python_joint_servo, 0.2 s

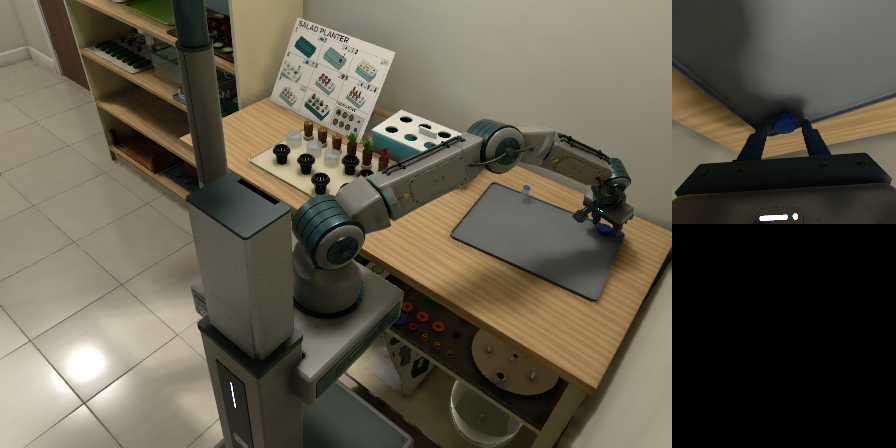R joints 21 69 -20 50 36 39 -30, 766 -371 30, 45 -14 -88, 31 95 0, 50. Torso joints 516. Base. Camera -504 -473 906, 59 47 -66, 65 -76 4
arm.servo_j([0.373, 1.206, -0.348, 0.865, 0.632, 0.675, -0.527])
arm.gripper.move(0.050)
torso.move(0.516)
base.move(0.000, 0.000, 0.000)

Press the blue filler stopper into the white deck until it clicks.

arm.servo_j([0.375, 1.205, -0.344, 0.866, 0.631, 0.675, -0.537])
arm.gripper.move(0.027)
